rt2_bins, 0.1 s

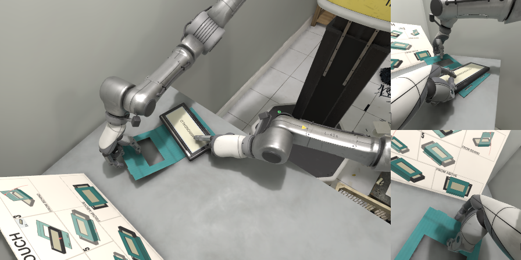R 800 -303 44, -11 24 -97, 96 -22 -16, 32, tips 13 16 134, 16 83 135, 7 47 80, -11 43 71. L 554 -148 6, -21 -53 -82, -77 61 -20, 0, tips 27 -85 102, 31 -120 131, 6 -44 69, -11 -41 64. Base. Camera 848 131 725, -33 -42 -84, -68 72 -10

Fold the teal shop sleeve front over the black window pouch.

0 127 129 127 129 133 128 205 128 129 128 128 128 128 128 128 128 128 128 128 128 128 128 128 128 128 255 128 128 128 128 129 128 128 128 128 128 128 128 128 128 128
